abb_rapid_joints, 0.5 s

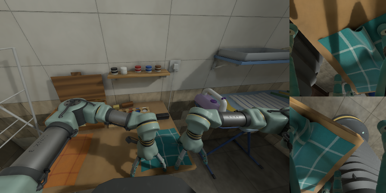R joints 90 53 -100 133 -124 101 43, 344 -229 20, -9 -1 -100, -99 -9 9, 142, tips 0 -83 147, 71 41 147, -71 41 147. L joints 87 9 -95 118 -122 102 82, 326 -30 21, -10 -1 -100, 99 9 -10, 142, tips 0 82 147, 71 -41 147, -71 -41 146. Torso joints 297. Base. Head -3 33. Camera 115 -6 532, 83 -5 -55, -6 -100 0
T_ROB_R: MoveAbsJ [90.0,53.4,-99.9,132.7,-123.5,101.4,42.7], vmax, fine, tool0;
T_ROB_R: g_MoveTo 142.1;
T_ROB_R: Set_thumb [0.0,-82.5,146.6];
T_ROB_R: Set_index [71.0,40.7,146.8];
T_ROB_R: Set_middle [-71.4,40.9,147.0];
T_ROB_L: MoveAbsJ [86.6,9.2,-94.9,117.6,-122.3,101.9,82.0], vmax, fine, tool0;
T_ROB_L: g_MoveTo 142.1;
T_ROB_L: Set_thumb [0.0,82.0,146.7];
T_ROB_L: Set_index [71.4,-41.0,146.6];
T_ROB_L: Set_middle [-71.5,-40.9,146.4];
Set_torso [296.9];
Set_base [0.0,0.0,0.0];
Set_head [-3.3,33.2];

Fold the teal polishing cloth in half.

T_ROB_R: MoveAbsJ [91.0,53.1,-99.6,131.8,-121.1,102.7,41.2], vmax, fine, tool0;
T_ROB_R: g_MoveTo 141.6;
T_ROB_R: Set_thumb [0.0,-73.1,149.6];
T_ROB_R: Set_index [71.0,40.5,146.8];
T_ROB_R: Set_middle [-71.4,40.7,147.1];
T_ROB_L: MoveAbsJ [87.0,9.4,-94.0,117.2,-120.2,102.4,81.0], vmax, fine, tool0;
T_ROB_L: Set_thumb [0.0,73.0,149.7];
T_ROB_L: Set_index [71.5,-40.9,146.7];
T_ROB_L: Set_middle [-71.5,-40.7,146.5];
Set_base [-0.1,-0.1,0.0];
